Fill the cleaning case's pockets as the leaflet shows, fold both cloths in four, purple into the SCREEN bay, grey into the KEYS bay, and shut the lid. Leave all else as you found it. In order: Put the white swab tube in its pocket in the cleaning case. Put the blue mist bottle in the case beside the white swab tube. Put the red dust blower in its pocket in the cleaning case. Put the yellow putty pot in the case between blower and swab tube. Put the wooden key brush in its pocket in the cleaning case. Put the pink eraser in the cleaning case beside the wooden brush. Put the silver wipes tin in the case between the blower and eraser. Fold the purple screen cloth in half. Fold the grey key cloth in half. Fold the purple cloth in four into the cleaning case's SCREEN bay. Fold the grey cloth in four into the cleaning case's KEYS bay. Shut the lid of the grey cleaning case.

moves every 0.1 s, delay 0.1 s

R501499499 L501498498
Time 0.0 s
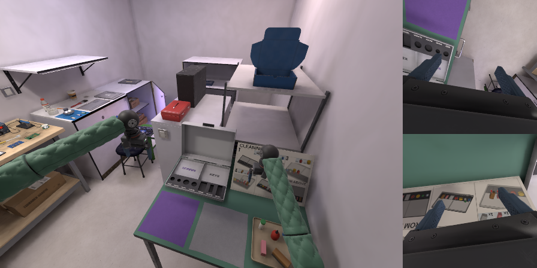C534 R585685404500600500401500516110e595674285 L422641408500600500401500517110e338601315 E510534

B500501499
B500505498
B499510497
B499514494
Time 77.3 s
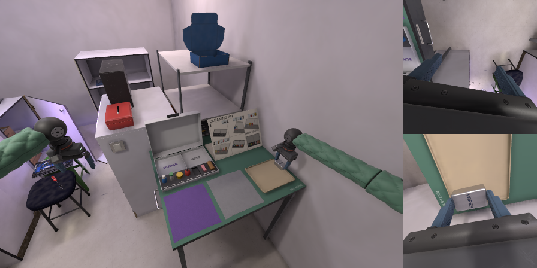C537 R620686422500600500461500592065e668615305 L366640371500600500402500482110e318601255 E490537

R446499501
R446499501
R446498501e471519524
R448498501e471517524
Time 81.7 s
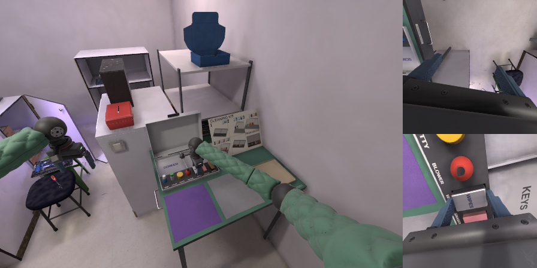C538 R494707425500600500460500592065e589648341 L367640370500600500402500482110e319600254 E490537

hold
hold
R501499499500500501510 L509504500500504500460
R501497499 L519511501500509500460
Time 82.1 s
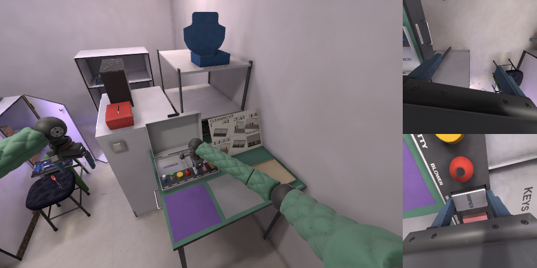C538 R494707425500600500460500592065e589649340 L368640370500600500401500483110e319600254 E490537

R501489499500500500500 L529519502500513500460
R501478498500500500460 L537525504500517500460
R502467492500500500460 L542529504500520500462
R505464483500500500460 L543530504500521501500
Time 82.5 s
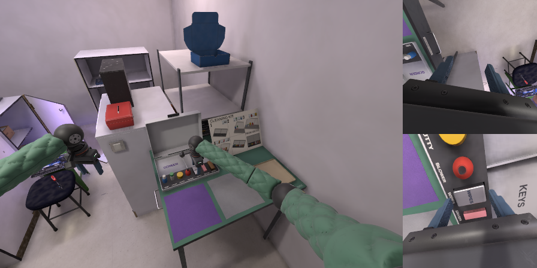C538 R494701425499600500460500592063e590648341 L381650372500600499400500505055e323606259 E490537

R508479468499500499480e514501495 L544531503501521500500
R510502455498501499500e516509485 L544530503501521500500
R510516453498501500500e514514480 L543529504500521500500
R508521459498500500500e510514481 L543529505500520500500
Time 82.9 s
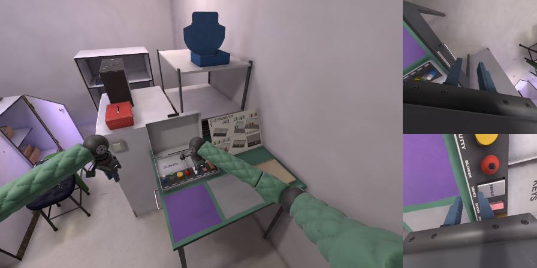C538 R497696409500600499461501592032e598649337 L399664374500600500407500537032e330615267 E490537

R505526474498500499500e502512487 L542531505500520500500
R502529486e495509492 L544531505500521500500
R500526496 L544530505500522500500
R500519501 L544529504501522500500
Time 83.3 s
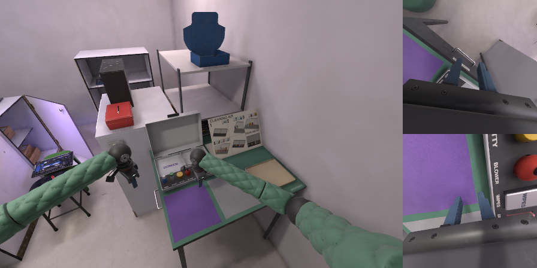C538 R498708400501600497461504592032e602655329 L417678377500600499423500564032e338624277 E490537

R500510501 L545527504500519500500
L546525504499516500500
L547523504499515499500
L547522504499514499500e531514526
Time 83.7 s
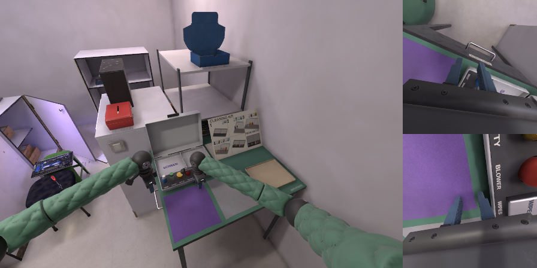C538 R498712400501600497461504592032e600656328 L437691379500600498444501583032e350631286 E490537

L545523505499513499500e532512526
L538525505499512499500
L524527504500507499500
L513528503
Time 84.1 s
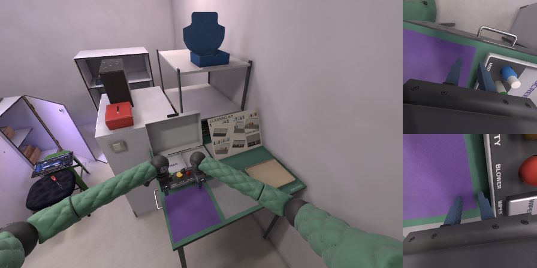C538 R498712400501600497461503592032e600656328 L454702382501600497461503592032e361637295 E490537

L504524502500500500500
L499517502
L499510501
hold
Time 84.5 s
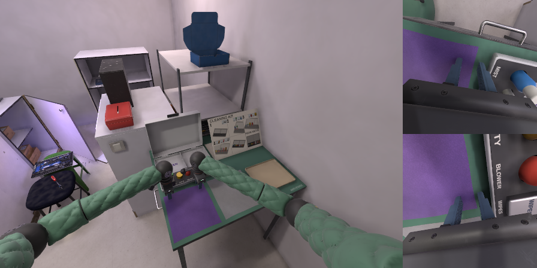C538 R498712400501600497461503592032e600656328 L456712383501600496461504592032e366641296 E490537

hold
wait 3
L500497498
hold
hold
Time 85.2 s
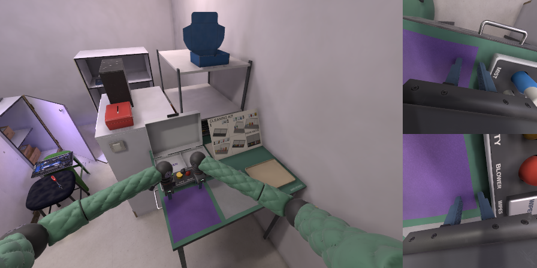C538 R498712400501600497461503592032e600656328 L456712383501600497461504592032e366641296 E490537

hold
R501500498 L501500498
R502503498 L502503497
R502504498 L502504497
R501503498 L502503498
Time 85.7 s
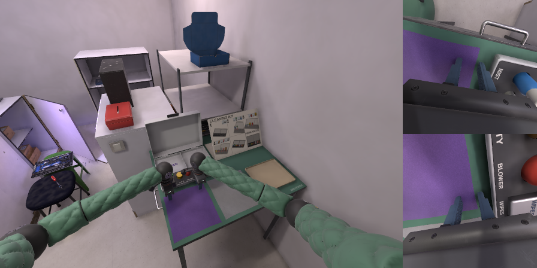C538 R498713400501600497461504592032e600656328 L456713383501600497461504592032e367641296 E490537

R500502498 L501502499
hold
R500502498500500500496 L501502498500501500496
R501502497
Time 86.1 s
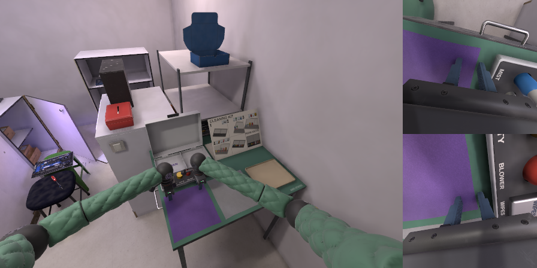C538 R498714400501600497461503592032e600656328 L456714383501600497461503592032e367642296 E490537

R501502496499500500492 L502501497499500500495
R501502497 L502501496
R501501497500500500494 L502501496500500500493
R501501496 L502501495
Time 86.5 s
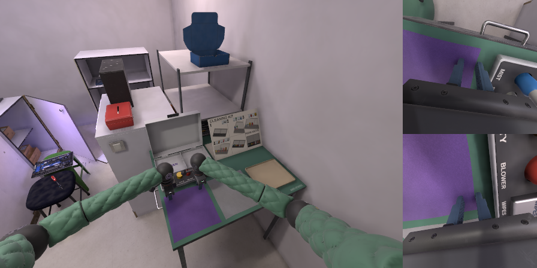C538 R498714400501600497461503592020e601657327 L457714382501600497461503592018e367642296 E490537

R501501496500500501497 L502501496500501500497
R502501495 L502501495
R502501496500500500497 L502501496500500500497
R501501496 L502501496
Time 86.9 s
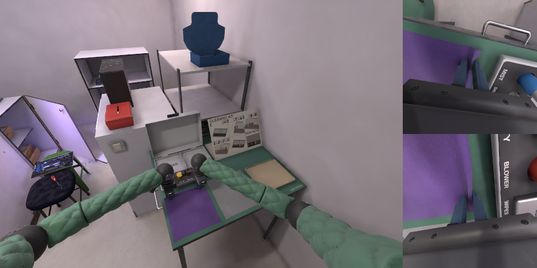C538 R499714398501600497461503592012e602657326 L457714381501600497462503592011e367642295 E490537

R501501497500500500497 L501501496500500500497
R501501496 L501501495
R501501497500500500497 L501501497500500500497
R502501496 L501501496
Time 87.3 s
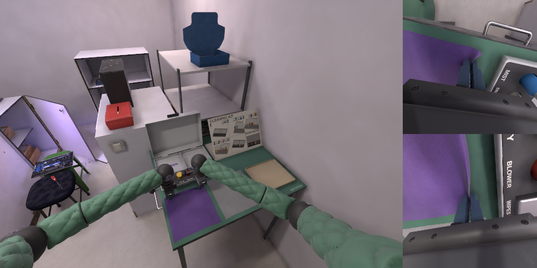C538 R499714398501600497461503592002e602657326 L457714380501600497462503592002e366642295 E490537

R501501496 L501502496
R501501496 L501501496499500500500
R501501496 L502501495
R501501496
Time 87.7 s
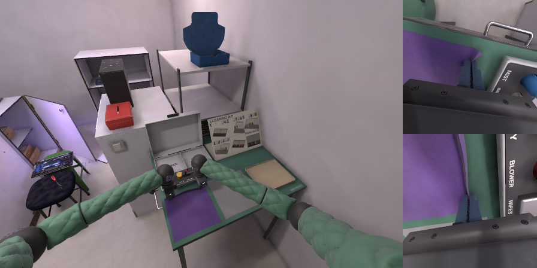C538 R499714397501600497461503592002e603657325 L458714379501600497461503592002e366642294 E490537

hold
hold
hold
R503493493502500501500 L502493493503500501500
R505483487505501502500 L505484487506501502500
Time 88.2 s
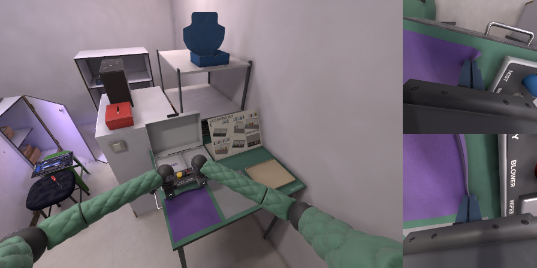C538 R500714397501600497461503592002e603657325 L458714379501600497461503592002e366643294 E490537

R508472481509501504500 L507472481509501504500
R510466475511500505500 L509466475511500505500
R513466469512500505500e532496483 L513466469512500505500
R513471466512500504500e533496481 L513473467512500505500
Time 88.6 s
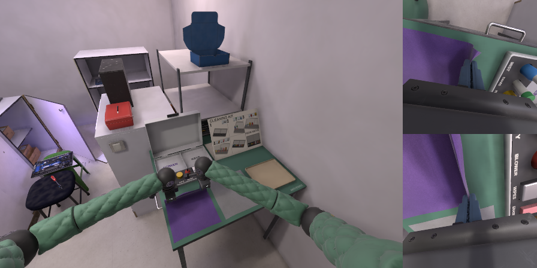C538 R503703388495599509462490592002e614657318 L461703371496599510462489592002e362641291 E490537

R515480463512500505500e534497474 L515481464512500505500
R515490461512500505500e534498468 L516490461512500505500
R515502461511500504500e531499467 L515502461511500505500
R514511463509500504500e527500467 L514511464509500504500
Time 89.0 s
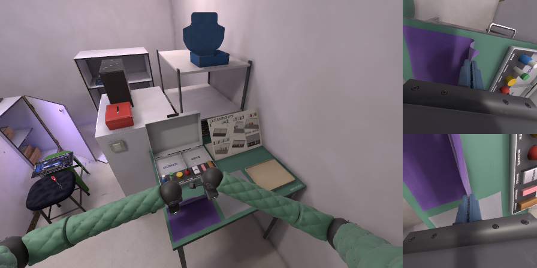C538 R509694374488595528464470588002e630655307 L467695356489595528464470588002e360643287 E490537

R514518465508500503500e524500466 L513518466508500503500
R512522469507500503500e519500469 L511521470507500503500
R510524473506500503500e516500472 L510524473506500503500
R508523477505500502500e512501476 L508523478506500502500
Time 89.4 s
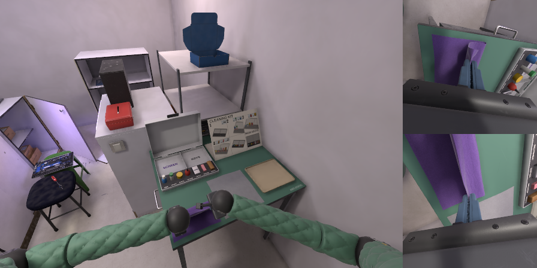C537 R515702359483590539466457584002e641655293 L473702342484590540466457584002e362650282 E490537

R506519482505500501500e508501481 L506520482505500501500
R504515486504500501516e505501486 L504515486503500501516
R502508493 L501508493502500501500
hold
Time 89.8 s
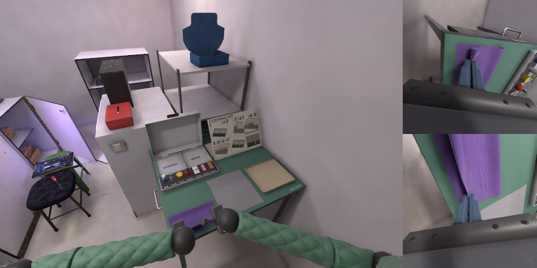C537 R518710352481587545467451581002e646655284 L476711335481587546467451580002e365655277 E490537

hold
R500498498 L500500497
R502492493 L502494492
R504484488 L504486487
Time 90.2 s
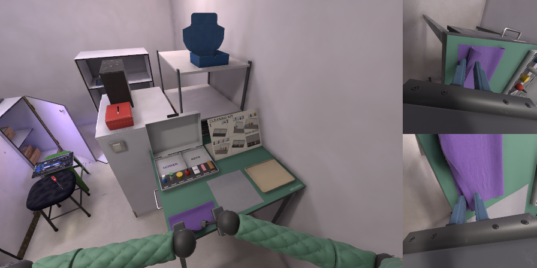C537 R518711351481587546467451580018e647655283 L476711335481586547467449580017e366655277 E490537

R503474489497500499500 L504474489496500499500
R503468497494500497514e500493518 L503468496493500497514
R507471515491500496500e498489529 L508472515491500496500
R513481532490500496500e498487533 L513481533490500496500
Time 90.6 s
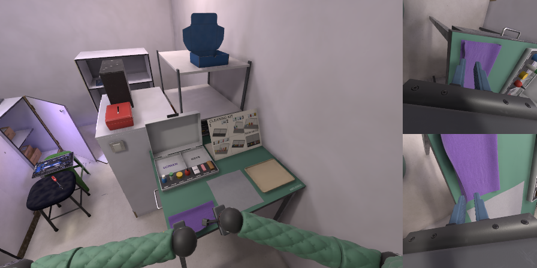C537 R520701348482589542466455582018e648652285 L478702331483589542466455582018e365655279 E490537

R519491542491500496500e500486530 L520490542491500496500
R523498544492500497500e501486525 L523498544492500497500
R524500544493500497500e501486523 L524500543493500497500
R525500543493500497500 L524499543494500497500
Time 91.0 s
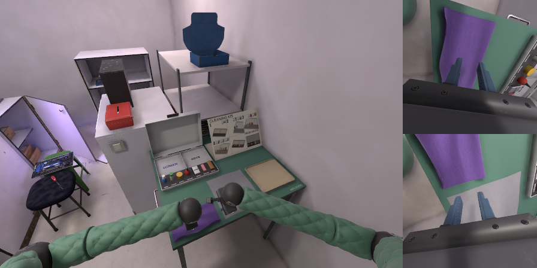C538 R528697364488595529464468588032e649646296 L486697347488595529464468588032e375654290 E490537

R524500543493500497500 L524500543494500497500
R523500543493500497500 L523501543494500497500
R523500544493500497500 L523501544493500497500
R524501545493500497500e490492525 L524501545493500497500e536492531
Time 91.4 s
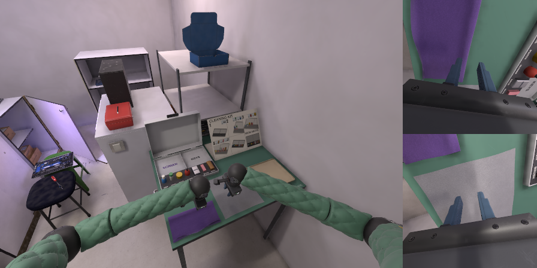C538 R538698384492598518463480591032e648641305 L496698367492598519463479590032e387653302 E490537

R523501544494500497500e488492526 L524500544494500496500
R524500544494500497500 L524500543494500497500
R524500543494500497500 L524500543494500497500
R524500544493500497500 L524500544494500497500
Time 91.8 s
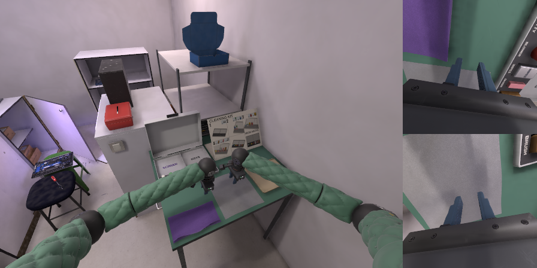C538 R549699403496600508462491592032e644638314 L507700387496600508462491592032e403650313 E490537

R521503541493500497500 L521504540493500497500
R519508536494500497500 L518507536494500497500
R511516526497500498500 L512515526497500498500
R505521516 L505522516
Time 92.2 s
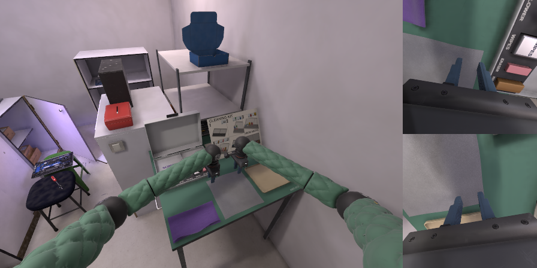C538 R558702422500600497462503592032e636636323 L516702405500600497462503592032e420645323 E490537

R500521506 L500522507
R499518502e486505507 L498518502
R499510500 L498509500
hold
